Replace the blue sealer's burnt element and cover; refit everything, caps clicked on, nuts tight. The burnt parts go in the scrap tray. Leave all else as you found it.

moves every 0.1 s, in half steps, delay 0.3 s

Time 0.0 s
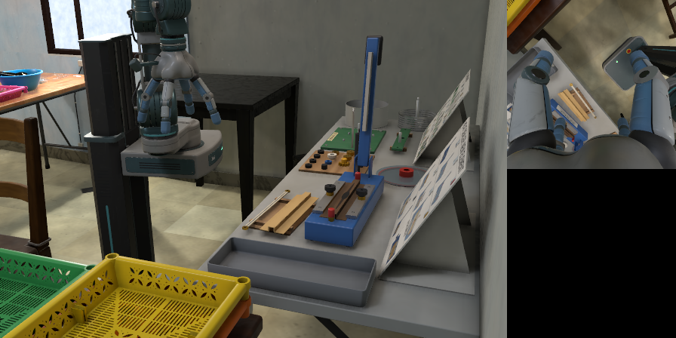C520 R452577563500600500520500598161t500407658i593500658m500593658r407500658e429521628

hold
B501500497
B503500490
B505500479
B507500468
R498500499 B510500458
B513499450
B515499443
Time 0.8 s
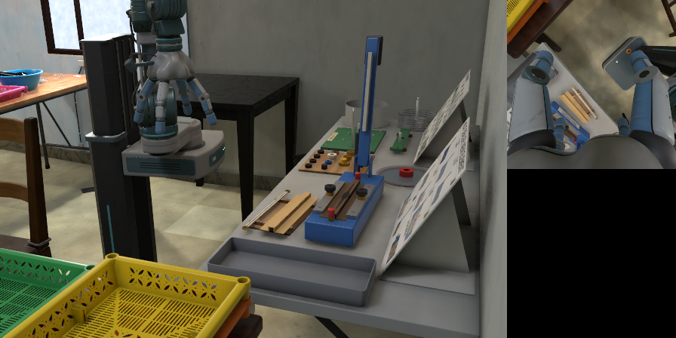C520 R448577561500600500526500597161t500407658i593500658m500593658r407500658e428521628

B516499437
R497500501 B517499432
B518499427
B519499424
B520498422
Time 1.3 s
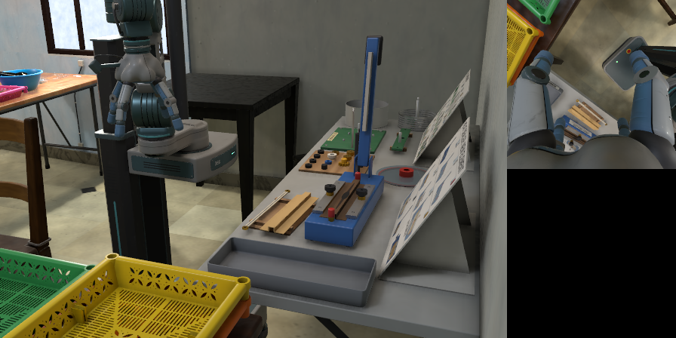C520 R428577556500600500547500588161t500407658i593500658m500593658r407500658e424521625

B520498422
B519498424
B518499428
B518499431
B517499436
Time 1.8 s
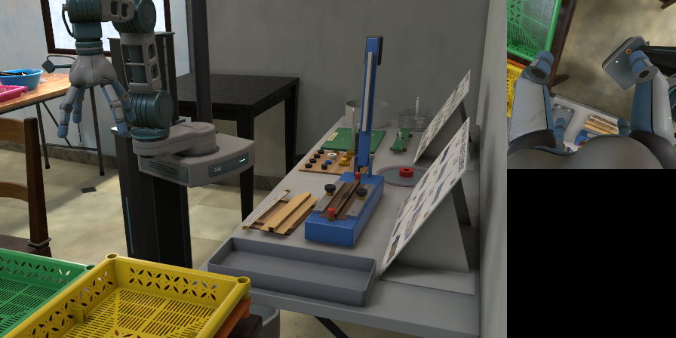C520 R401577556500600500571500570161t500407658i593500658m500593658r407500658e418521623

B515499442
B512499450
B510499459
R501500498 B508499468
B506499478
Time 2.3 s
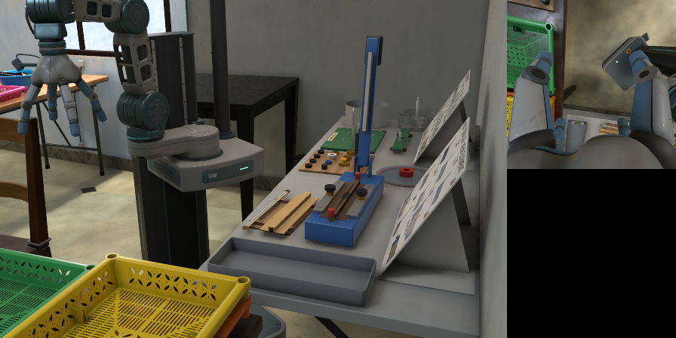C520 R381577562500600500586500552161t500407658i593500658m500593658r407500658e413521623

R503498499 B503499488
hold
hold
R500500500
hold
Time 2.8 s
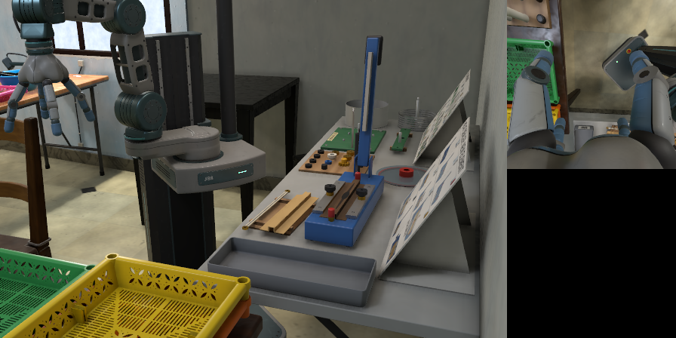C520 R375577564500600500589500545161t500407658i593500658m500593658r407500658e412521623

hold
R517500501t500510500i490500500m500490500r510500500e495500511
R539500503500502500500t500512500i488500500m500488500r512500500e491500524
R565500506500510500500t500511500i489500500m500489500r511500500e487500536
R589502509500520500500t500511499i490500499m500490499r510500499e494500541
R606504510500534500500t500511500i489500500m500490500r510500500e501498540
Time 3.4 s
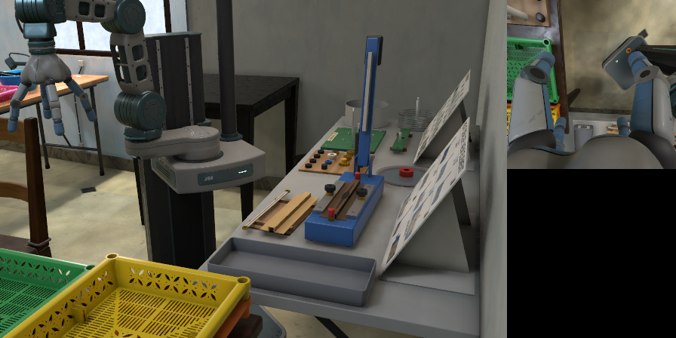C520 R379577564500600500589500545151t500415658i586500658m500585658r414500658e411521626

R613506509499546497500t500511500i489500500m500489500r511500500e506500538
R613508509499556497500t500512500i489500500m500489500r511500500e507500532
R612510511499562497500t500511500i489500500m500489500r511500500e509502524
R613512509499566497500t500511500i489500500m500489500r511500500e510502516
R613512509499566497500t500512500i489500500m500489500r511500500e515502509
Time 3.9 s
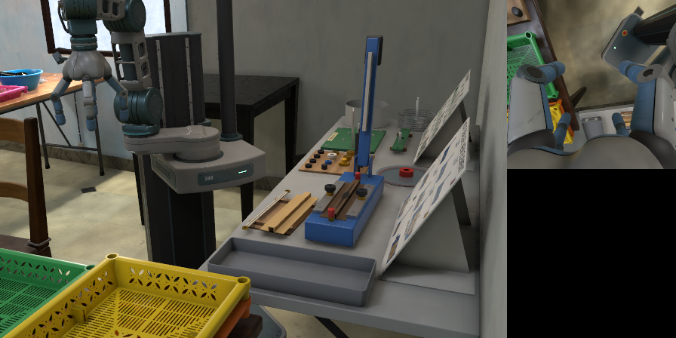C520 R406576567499600500599501512119t500432658i570500658m500570658r430500658e411521635

R615512510501566498500t500512500i489500500m500489500r511500500e521502503
R615514510501568498500t500512500i488500500m500488500r512500500e524502500
R613514509499568497500t500512500i488500500m500488500r512500500e527504495
R612514511498566499500t500512500i488500500m500488500r512500500e527504486
R612512511498566499500t500513500i487500500m500487500r513500500e520498476
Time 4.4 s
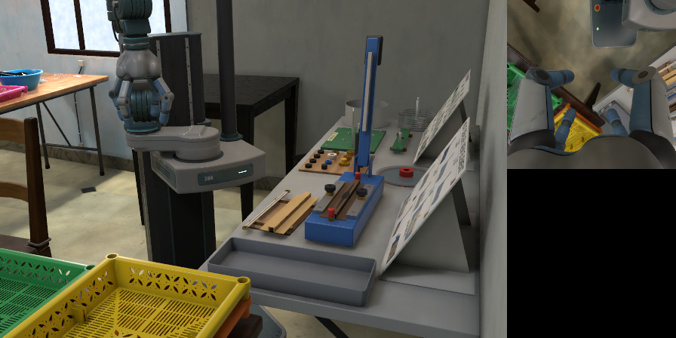C520 R436577569499600500588501452084t500451658i554500658m500554658r446500658e416522637

R613514509500566500500t500512500i487500500m500487500r513500500e514494465
R611514508500566500500t500506500i487500500m500487500r513500500e519494454
R611512508498566499500t500504500i494500500m500494500r506500500e526500448
R611512508498566499500i497500499m500497499r503500499e535502444
R611512508500566500500t500505499i495500498m500494498r505500498e545502442
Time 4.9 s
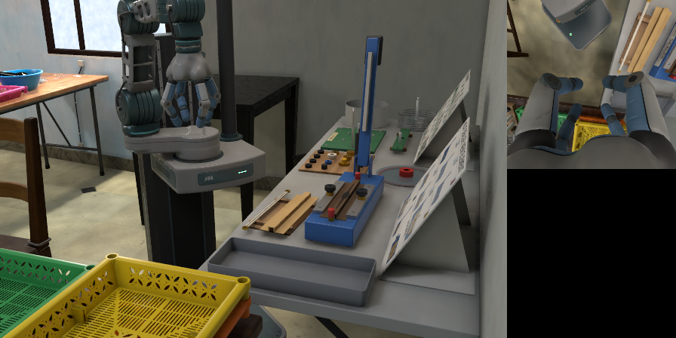C520 R466580572499600501543501410047t500469658i535500658m500535658r465500658e422522628

R611514508500566500500t500500499i497500500m500497500r503500500e555504444
R610518510499566497500t500499500m500498500
R608522509499568497500
R608524509499568497500
R609528507500566500500
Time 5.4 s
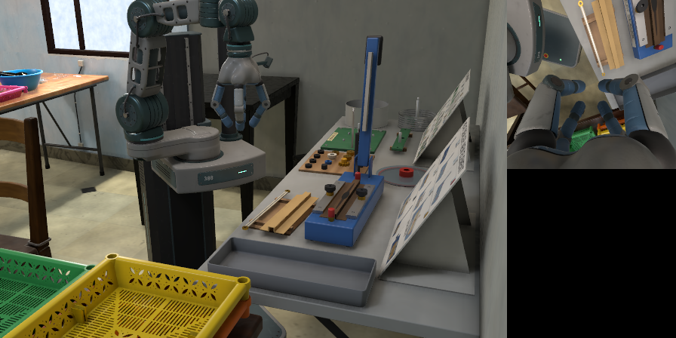C520 R495584574499600500483500401039t500471657i529500657m500529657r470500657e435523614

R608532506500566500500
R605538507499566497500e582524466
R602544508499566497500
R597554506499560497500
R589564504498552499500
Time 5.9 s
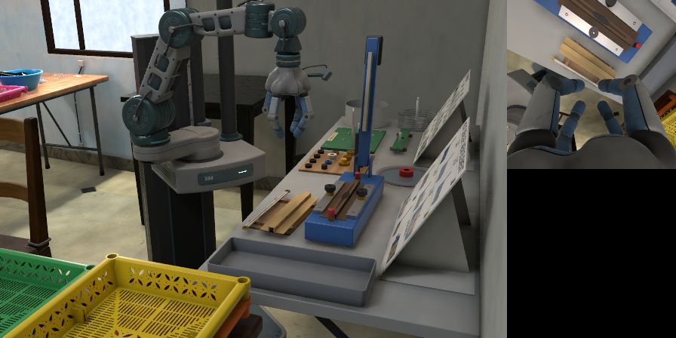C520 R524592577499600500429500429040t500470658i529500658m500529657r470500658e458530603

R571574505498540499500
R554578503499526497500
R530566501499514497500
R512548499
R503526499
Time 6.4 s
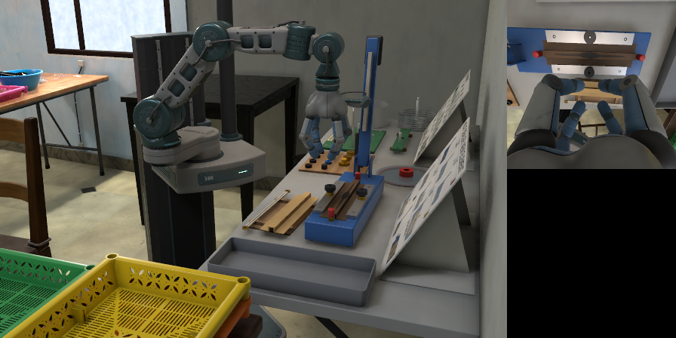C520 R546609579499600500406499465040t500470658i529500658m500529657r470500658e477538598

hold
hold
hold
hold
R498514499500506500500
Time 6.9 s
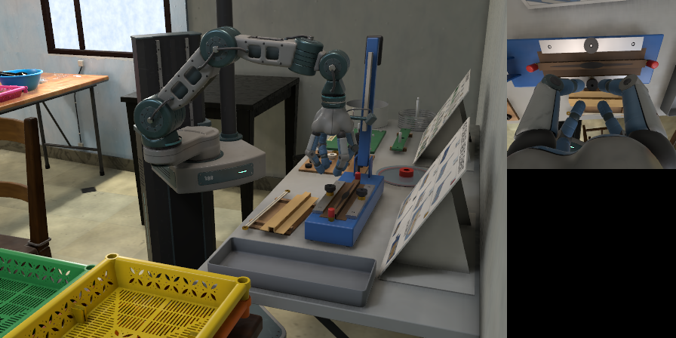C520 R547616579500600500406500467040t500470658i529500658m500529657r470500658e479540598

R498528499500510500500e502514501
R496544498500512500500e502518501
R496552500500512500500e504516500
R497548501e502512501
R500536500e502512501
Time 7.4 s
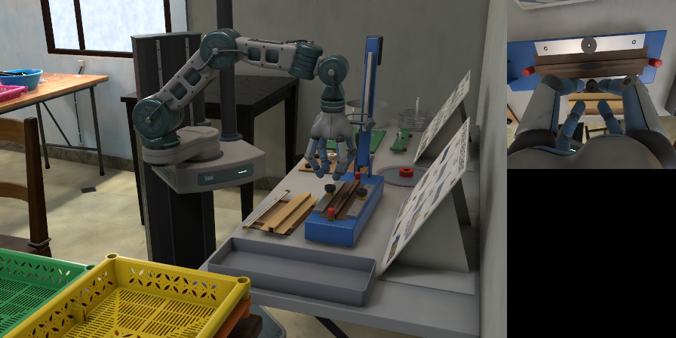C520 R547621579500600500404500473040t500470658i529500658m500529657r470500658e479542598

R498520499
hold
R500500500
hold
R500500500500502500500
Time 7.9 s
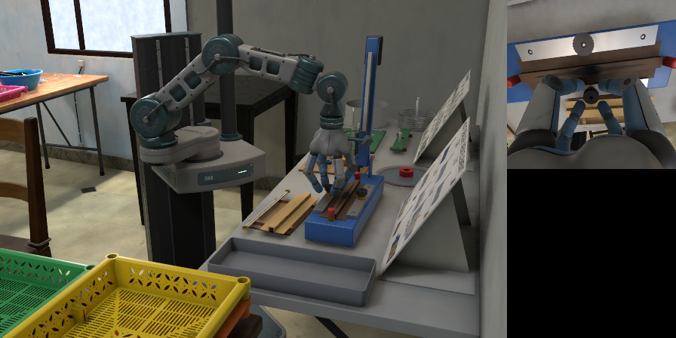C520 R546629579500600500403500476040t500470658i529500658m500529657r470500658e480545598

hold
R500500500500500500500t500505500i494500500m500495500r506500500
R503500499500496500500
R503500499500494500500t500505500i494500500r506500500
R500500500500492500500t500505500i494500500m500495500r506500500
R497498501500488500500t500505500i494500500m500495500r506500500
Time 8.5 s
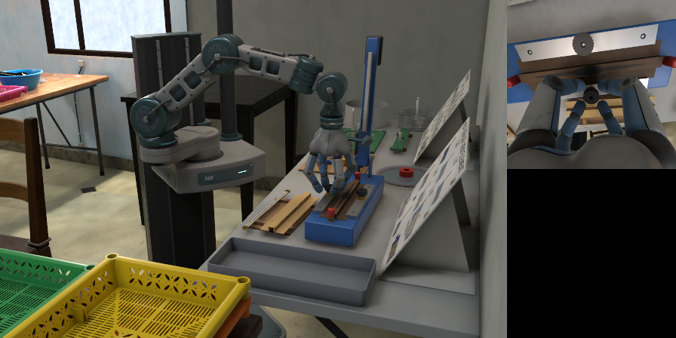C520 R547629578500600500403500475034t500474658i525500658m500526657r474500658e480545598

R500498500501480498500t500506500i494500500m500495500r506500500
R500500500500476500500t500501499i499500499m500495500r501500499
R500500500500478500500t500506497i490500495m500492496r510500495
R500500500500460500500t500515492i476500486m500479488r524500486
R500500500500424500500t500523487i464500477m500468479r535500478
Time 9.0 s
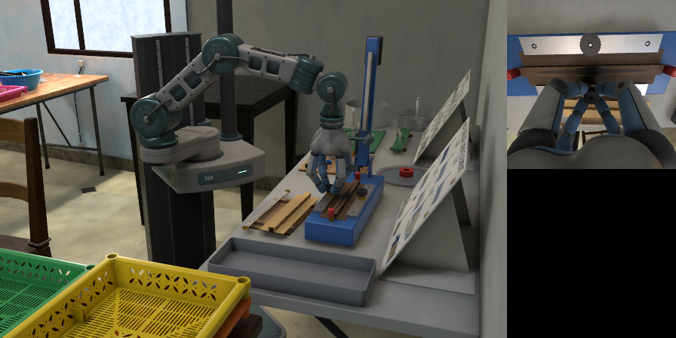C520 R547629578500600500408500462024t500479658i522500659m500522658r478500659e480545598

R500498500500398500500t500524486i463500475m500466477r537500475e500498500
R500498500500388500500
R500498500500386500500
R500498500500388500500e500498500
R500498500502388501500
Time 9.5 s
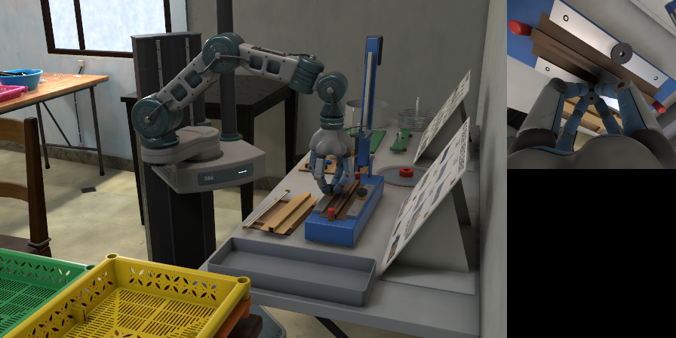C520 R547629579500600500455500411021t500480657i520500658m500520657r480500657e480544598

R500498500502386501500
R500498500500386500500
R500498500500388500500e497498501
R500498500500388500500
R500498500500386500500
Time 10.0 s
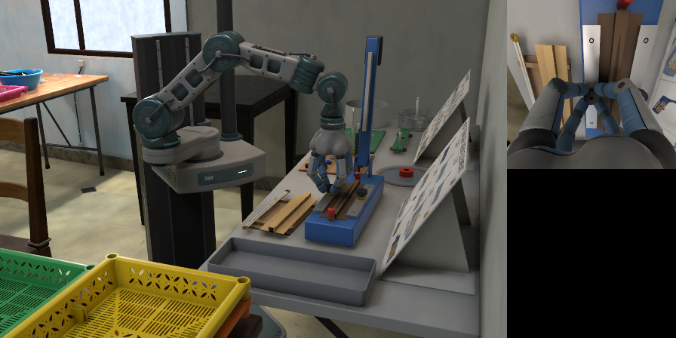C520 R547629578500600500554500416021t500480657i520500658m500520657r480500657e480543598

R500498500500386500500e500498500
R500498500500388500500
R500498500500388500500
R500498500500388500500
R500498500500388500500e503502499
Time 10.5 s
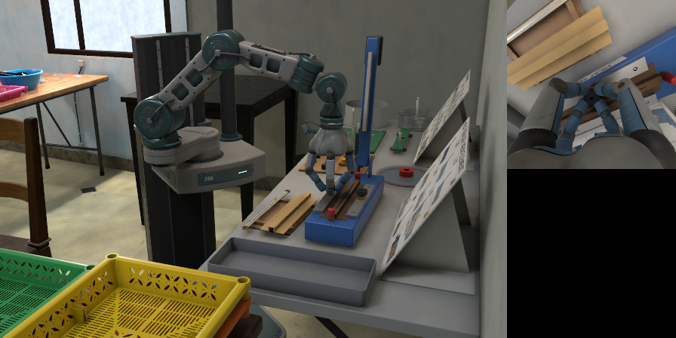C520 R547629578500600500600500504021t500480657i520500658m500520657r480500657e480542597

R500498500500386500500
R500498500500386500500
R500498500500386500500
R500498500498388499500e498502504
R500498500498388499500
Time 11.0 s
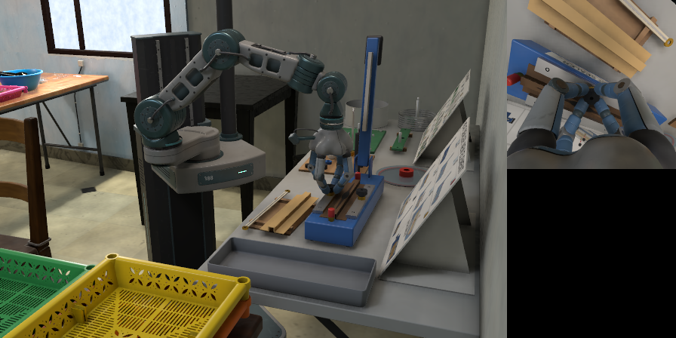C520 R547629578500600501546499589021t500480657i520500658m500520657r481500657e481541597

R500498500500388500500
R500498500500386500500
R500498500500412500500
R500498500498456499500
hold
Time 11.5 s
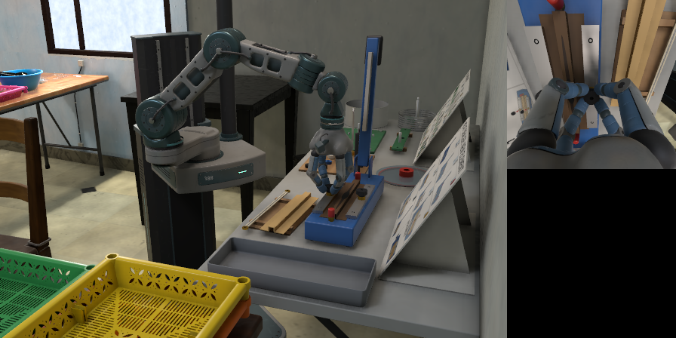C520 R547629578500600501447499585021t500480657i520500658m500520657r480500657e481541597

hold
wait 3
R500496500
Rt500522487m500466476
hold
hold
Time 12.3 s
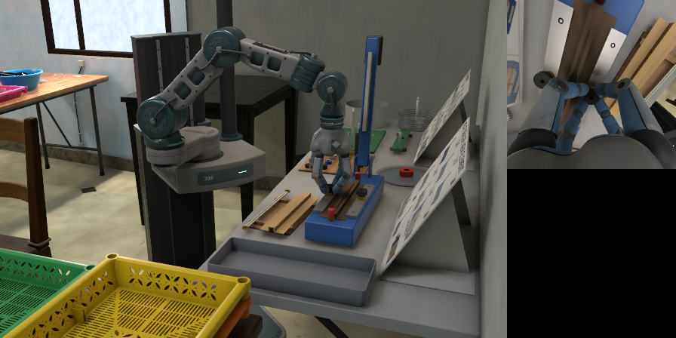C520 R547629579500600500432500573021t500480657i520500658m500520657r480500657e481540597

R501496498500502500500t500512495i480500490m500481490r520500490
R501496498500508500500t500501500i499500500m500500501r499500500
R501496498500526500500t500498500i502500500m500502500r498500500
R500496500500546500500t500496499i504500499m500504499r496500499e496508503
R500498500500574500500t500492499i509500499m500507499r492500499
R499500502500598500500t500493500i509500499m500507499r492500499
R500502500500610500500t500495501i505500500m500505500r495500500
R500502500500614500500
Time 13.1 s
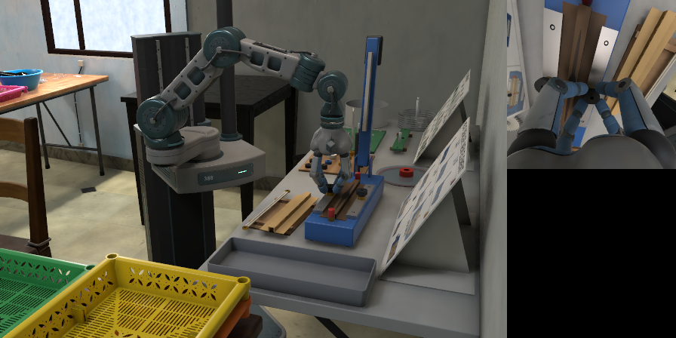C520 R547629578500600500452500588028t500477656i524500658m500524657r477500657e481541597

R498500499500614500500
R500500500500612500500e499508502
R500500500502612501500
R499500502502612501500
R500500500500612500500
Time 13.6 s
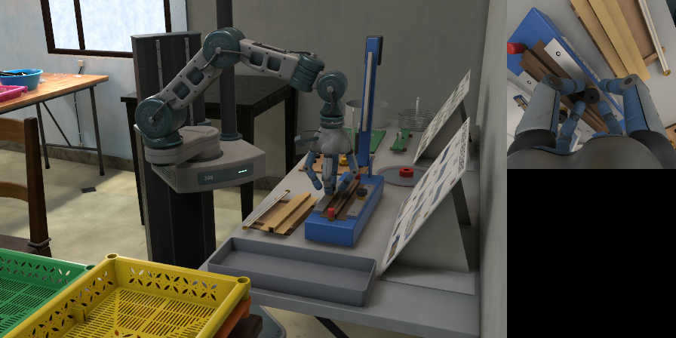C520 R547629578500600500550500587040t500471657i530500657m500530657r470500657e480541597

R500500500500612500500e497504501
R500500500500614500500
R501500498500614500500
R500500500500612500500e500504500
R498500499500612500500
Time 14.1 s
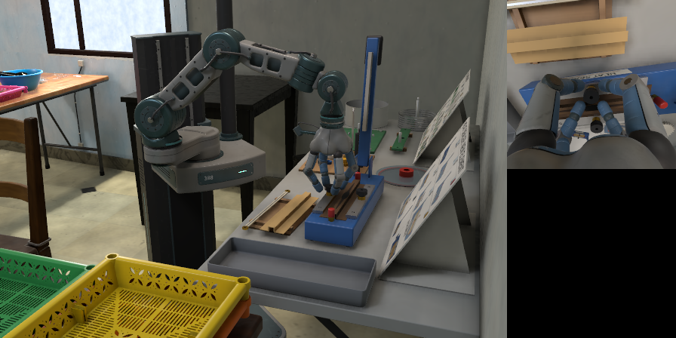C520 R547629579500600500600500501041t500470657i530500657m500530657r470500657e480542597

R498500499500612500500
R500500500500612500500e499508502
R500500500500612500500
R500498500501612498500
R500500500501614498500
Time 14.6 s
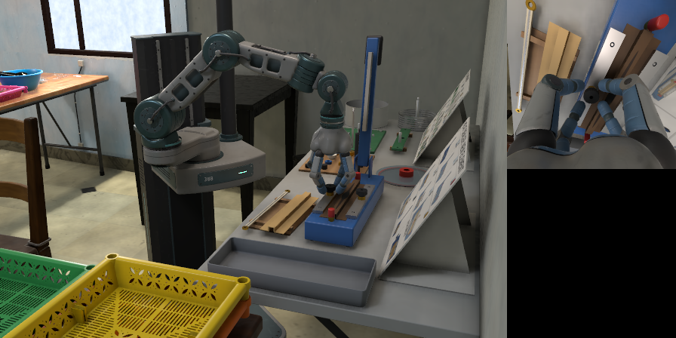C520 R547629578500600500551500414041t500470657i530500657m500530657r470500657e480543598

R500500500500614500500
R500500500500612500500e499508502
R500500500500612500500
R498500499500612500500
R500500500500606500500
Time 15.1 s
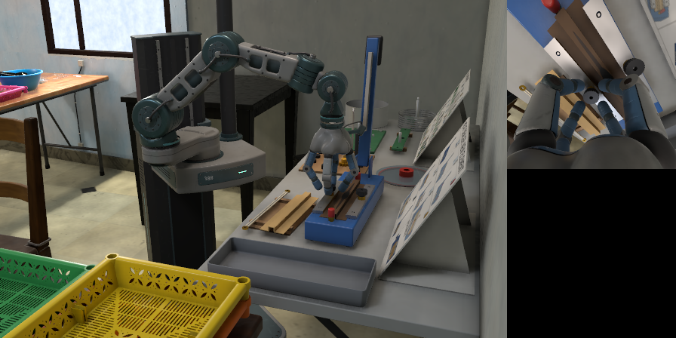C520 R547629578500600500452500412041t500470657i530500657m500530657r470500657e480544598

R500500500500566500500
R500498500500524500500
hold
hold
hold
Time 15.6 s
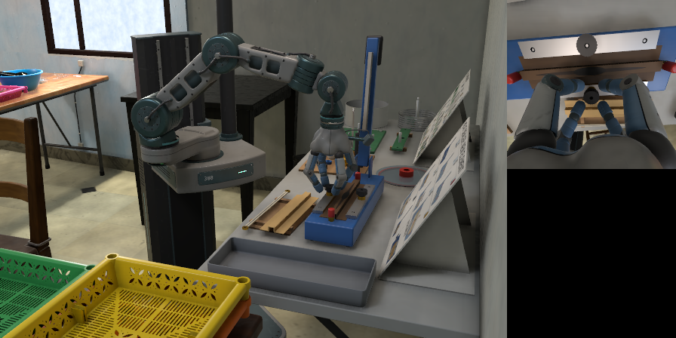C520 R547629578500600500403500475041t500470657i530500657m500530657r470500657e480544598

hold
R500502500
hold
R499502502
hold
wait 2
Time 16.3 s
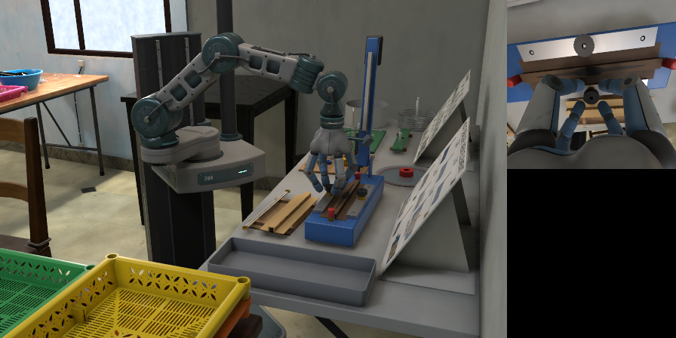C520 R547629578500600500403500475041t500470657i530500657m500530657r470500657e480544598

R500500500500498500500t500505500i495500500m500496500r504500500
R500500500500496500500
R500500500500494500500t500505500i495500500r504500500
R500500500500490500500t500505500i495500500m500496500r504500500
R500500500500484500500t500505500i495500500m500496500r504500500
R500500500500478500500t500505500i495500500r504500500e499508502
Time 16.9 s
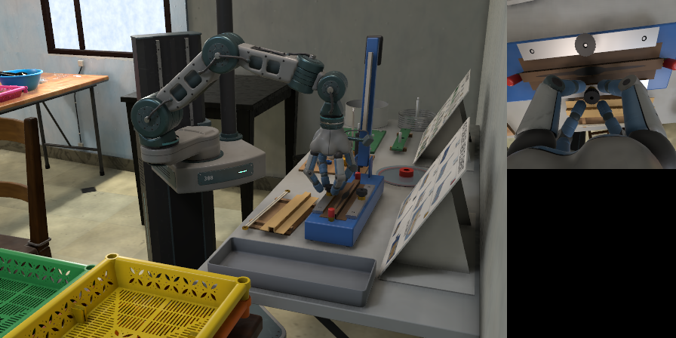C520 R547629579500600500404500473033t500475657i526500658m500527657r473500657e480544598

R500500500500476500500t500500499i498500500m500496500r504500500
R498500499500472500500t500499499i500500499m500501500r505500500
R500500500500442500500t500507497i491500496m500494497r507500497
R500498500500408500500t500516493i478500488m500481490r519500489
R500498500500392500500t500523488i467500480m500470482r530500481
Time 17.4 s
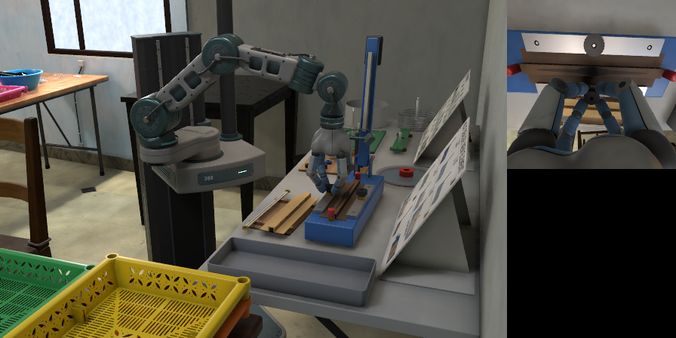C520 R547629579500600500410500457026t500478658i522500658m500523657r478500658e480545598

R498498499500388500500t500524486i464500476m500466478r534500477e500498500
R500498500500386500500i465500477m500467479r533500478
R500498500500388500500t500523487m500468479
R501498498500388500500
R501498498500386500500e500502500
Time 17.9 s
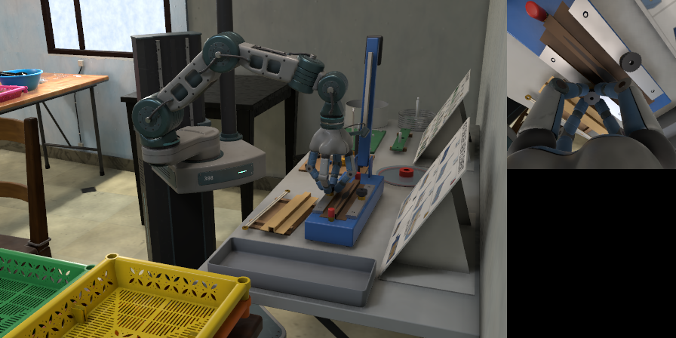C520 R547629579500600500476500403021t500481656i520500657m500521656r480500657e480544598

R501498498500386500500
R501498498500388500500
R501498498500388500500
R501498498500388500500e503502499
R503498499500386500500
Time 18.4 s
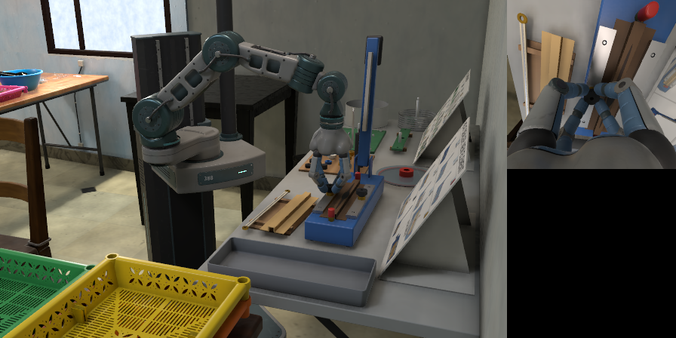C520 R546629579500600500572500430021t500481656i520500657m500521656r480500657e480543598

R502498501500386500500
R502498501500388500500
R502496501500388500500
R502496501500386500500e502504501
R502498501500386500500
